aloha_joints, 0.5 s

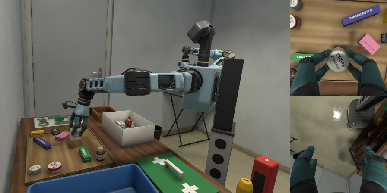R joints 45 133 -22 127 -49 94 103, 263 -393 328, 0 0 -100, 0 100 0, 112, tips 19 -66 131, 19 66 131, -19 66 131, -19 -66 131. L joints 91 72 -101 89 -104 76 -9, 504 479 87, 13 22 -97, 88 -48 1, 32, tips 19 23 130, 19 -25 131, -19 -26 131, -19 24 131. Torso joints 654. Base. Camera -146 1064 439, 44 -88 -19, -88 -47 8
[1.581, 1.260, -1.771, 1.549, -1.817, 1.325, -0.161, 0.28, 0.019, 0.023, 0.130, 0.019, -0.025, 0.131, -0.019, -0.026, 0.131, -0.019, 0.024, 0.131, 0.778, 2.320, -0.388, 2.214, -0.847, 1.643, 1.806, 1.00, 0.019, -0.066, 0.131, 0.019, 0.066, 0.131, -0.019, 0.066, 0.131, -0.019, -0.066, 0.131, 0.654, 0.000, 0.000, 0.000]

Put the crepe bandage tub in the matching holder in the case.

[1.725, 1.192, -1.704, 1.873, -1.762, 1.602, 0.152, 0.15, 0.019, 0.008, 0.125, 0.019, -0.001, 0.122, -0.019, -0.001, 0.122, -0.019, 0.001, 0.122, 0.778, 2.320, -0.387, 2.213, -0.847, 1.643, 1.806, 1.00, 0.019, -0.066, 0.131, 0.019, 0.066, 0.131, -0.019, 0.066, 0.131, -0.019, -0.066, 0.131, 0.654, 0.000, 0.000, 0.000]
